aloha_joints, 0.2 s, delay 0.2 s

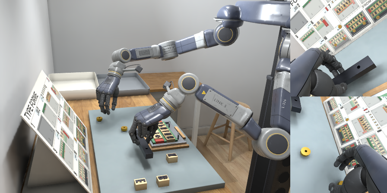R joints 39 70 -80 64 88 -54 -32, 625 -155 83, 3 5 -100, 64 76 6, 36, tips 15 22 124, 24 72 125, 6 73 126, -10 40 66, -22 39 60. L joints 30 33 -57 99 5 -78 33, 557 124 83, 14 0 -99, -99 -1 -14, 18, tips 15 -30 124, 23 -63 126, 6 -63 125, -10 -40 59, -21 -40 53. Torso joints 586. Base. Camera 756 858 518, -25 -90 -35, -97 26 3
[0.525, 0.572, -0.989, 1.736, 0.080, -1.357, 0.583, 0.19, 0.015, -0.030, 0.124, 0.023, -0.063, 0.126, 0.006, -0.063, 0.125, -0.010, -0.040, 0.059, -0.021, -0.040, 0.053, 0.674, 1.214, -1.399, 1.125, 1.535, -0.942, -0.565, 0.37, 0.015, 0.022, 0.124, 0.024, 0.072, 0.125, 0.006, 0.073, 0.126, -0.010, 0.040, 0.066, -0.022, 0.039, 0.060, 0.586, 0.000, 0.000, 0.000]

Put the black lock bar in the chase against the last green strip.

[0.433, 0.430, -1.123, 1.940, -0.128, -1.540, 0.738, 0.04, 0.018, -0.055, 0.115, 0.021, -0.050, 0.121, 0.005, -0.051, 0.120, -0.010, -0.041, 0.057, -0.021, -0.040, 0.052, 0.497, 1.237, -1.253, 0.683, 1.729, -1.084, -1.070, 0.37, 0.015, 0.022, 0.124, 0.024, 0.072, 0.125, 0.006, 0.073, 0.125, -0.010, 0.040, 0.066, -0.021, 0.039, 0.060, 0.587, 0.000, 0.000, 0.000]
